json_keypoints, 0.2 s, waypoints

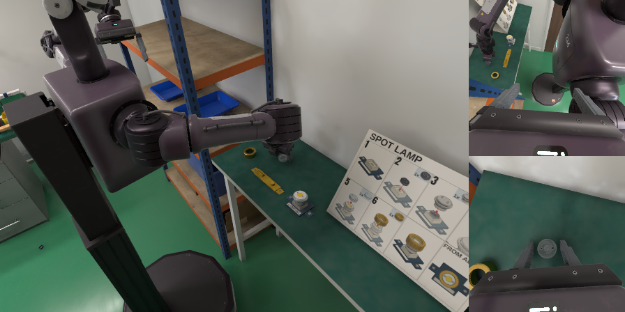R 595 -104 818, 41 11 -91, 26 -97 0, 53. L 199 179 1282, -13 -59 -80, -99 5 12, 110. Base. Camera -88 -788 1621, 43 65 -63, 78 -62 -11
{"right": {"points": [545.8, -117.6, 926.8, 585.2, -69.4, 818.0, 604.1, -139.6, 818.0]}, "left": {"points": [213.6, 250.2, 1378.0, 134.1, 182.8, 1289.9, 263.1, 175.7, 1274.8]}, "base": [0.0, 0.0, 0.000]}

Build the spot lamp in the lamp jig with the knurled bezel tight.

{"right": {"points": [545.7, -117.5, 927.1, 585.5, -70.7, 818.3, 603.6, -138.1, 818.4]}, "left": {"points": [213.9, 250.2, 1377.9, 134.3, 182.8, 1289.9, 263.2, 175.7, 1274.8]}, "base": [0.1, 0.1, 0.000]}
